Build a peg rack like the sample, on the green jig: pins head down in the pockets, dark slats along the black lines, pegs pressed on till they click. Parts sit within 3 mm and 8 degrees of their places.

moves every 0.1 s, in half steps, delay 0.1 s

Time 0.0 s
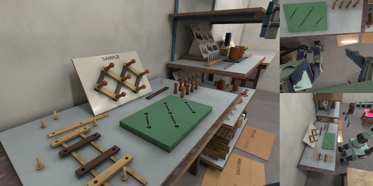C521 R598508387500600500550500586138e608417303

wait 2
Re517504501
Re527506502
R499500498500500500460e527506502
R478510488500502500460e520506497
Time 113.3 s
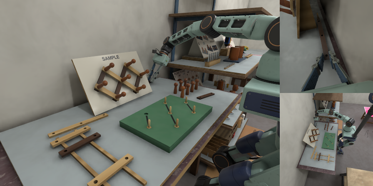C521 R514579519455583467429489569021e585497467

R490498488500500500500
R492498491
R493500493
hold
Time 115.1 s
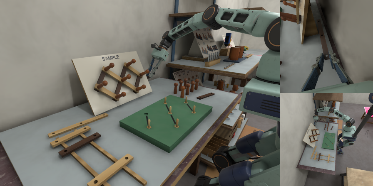C521 R512570516455583467429489570021e586487466

R480494479
R480498479
R487508487
R494518494
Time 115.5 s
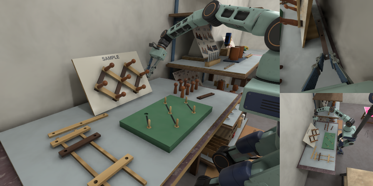C521 R508568512455583467429489569021e585484465

R499522498
R500514500
R501506502
hold
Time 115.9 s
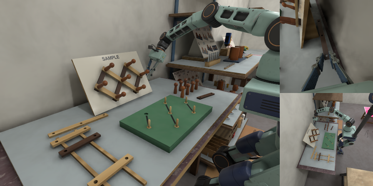C521 R507572511455583467429489569021e584486465

hold
hold
R500506500
R500510500
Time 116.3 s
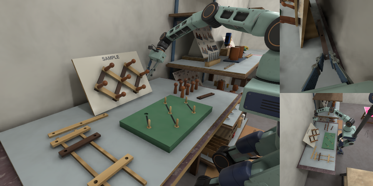C521 R507572511455583467429489569021e584486465

R500516500
R500518500
R500518500
R500514500
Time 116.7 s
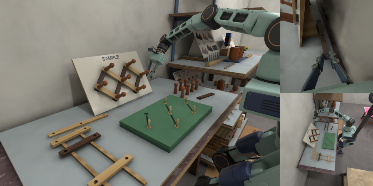C521 R507576511455583467429489569021e584488466

hold
hold
hold
R509500506500502500500
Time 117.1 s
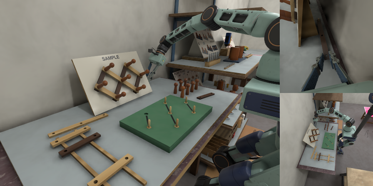C521 R507577511455583467429489569021e584489466

R517500513499506498500
R529500520499510498500
R535500523496512498500
R543500523496512498500
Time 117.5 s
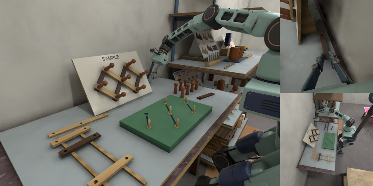C521 R512577514454583469433490573021e586488466

R548500517496514498500
R557498504499520498500e545448500
R567498494499524498500e554430492
R570498487496526498500
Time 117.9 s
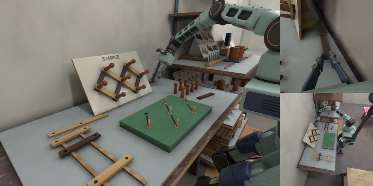C521 R523577517451583473443492582021e594482467

R569500485496526498500
R566500485496524498500
R562498482496524498500
R559500482496524498500
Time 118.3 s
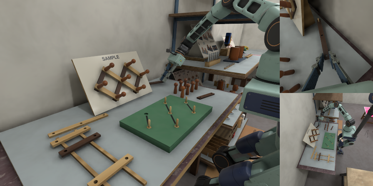C521 R537577513448583481459495591021e606469464

R558500483496524498500
R556500484496522498500
R553498486497522499500
R549500488496520500500
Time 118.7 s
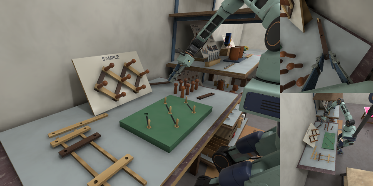C521 R550577509446583490477497597021e615461460

R546500487496518500500
R537500491497516499500
R526500493497512499500
R514500496
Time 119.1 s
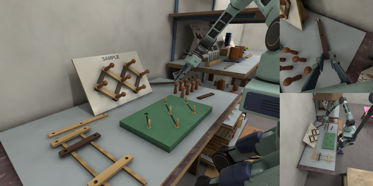C521 R559577507445583495490499599021e623456457

R506500499499502498500
hold
hold
hold
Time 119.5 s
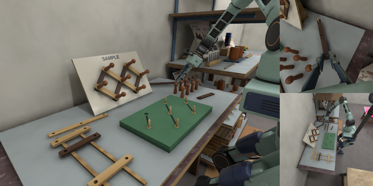C521 R560577507445584496492500600021e623455456

R500488500
R500474500
R500458500
R499452503501500502500
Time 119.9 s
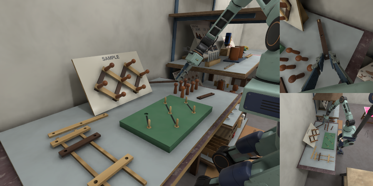C521 R560574507445584496492500600021e623453455

R504468507499508503500
R507494512499518503500
R507512512499518503500
R505520508498516501500
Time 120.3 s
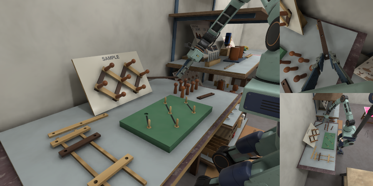C521 R561569508444583500500500600021e624449452

R503536505500510500500
R501550502
R500546500
R502532499
